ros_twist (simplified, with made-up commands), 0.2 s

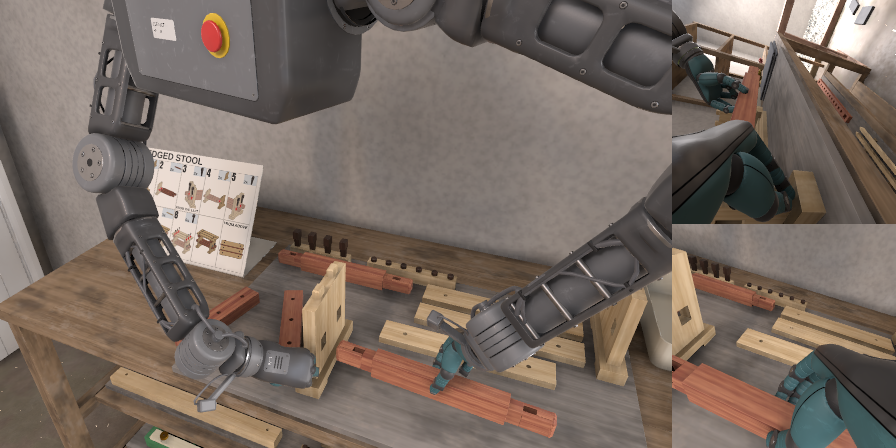R 94 -310 123, -23 28 -93, 95 27 -15, 26, tips 15 26 124, 24 66 125, 6 67 125, -10 42 56. L -3 -97 59, 61 17 -77, -41 91 -12, 0, tips 10 -41 124, 17 -47 124, 6 -45 63, -10 -43 56. Base. Camera -436 -517 721, 68 55 -49, 63 -78 0

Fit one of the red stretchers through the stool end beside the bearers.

right_twist: {linear: {x: 0.085, y: 0.054, z: 0.002}, angular: {x: -0.06, y: -0.10, z: 0.31}}
right_gripper: {position: 0.011}
right_thumb: {thumb_x: 0.000, thumb_y: 0.000, thumb_z: 0.000}
right_index: {index_x: 0.000, index_y: 0.000, index_z: 0.000}
right_middle: {middle_x: 0.000, middle_y: 0.000, middle_z: 0.000}
right_ring: {ring_x: 0.000, ring_y: 0.000, ring_z: 0.000}
left_twist: {linear: {x: 0.000, y: 0.000, z: 0.000}, angular: {x: 0.00, y: 0.00, z: 0.00}}
left_gripper: {position: 0.000}
left_thumb: {thumb_x: 0.000, thumb_y: 0.000, thumb_z: 0.000}
left_index: {index_x: 0.000, index_y: 0.000, index_z: 0.000}
left_middle: {middle_x: 0.000, middle_y: 0.000, middle_z: 0.000}
left_ring: {ring_x: 0.000, ring_y: 0.000, ring_z: 0.000}
cmd_vel: {linear: {x: 0.000, y: 0.000}, angular: {z: 0.00}}
